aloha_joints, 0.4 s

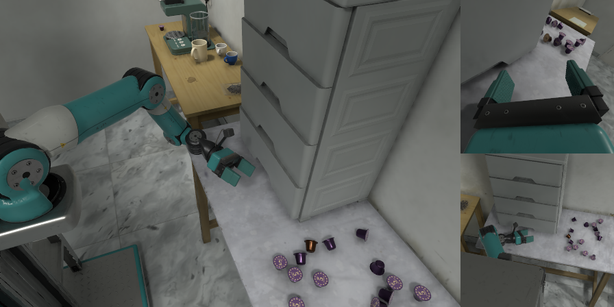R joints -36 87 77 81 7 -132, 740 -50 51, 52 -83 -19, -72 -54 44, 94. Torso joints 690. Camera 476 -636 748, 26 68 -69, 93 -36 0
[-0.628, 1.521, 1.337, 1.408, 0.120, -2.298, 1.00, 0.690]

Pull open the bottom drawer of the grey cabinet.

[-0.607, 1.611, 1.223, 1.421, 0.046, -2.402, 1.00, 0.690]
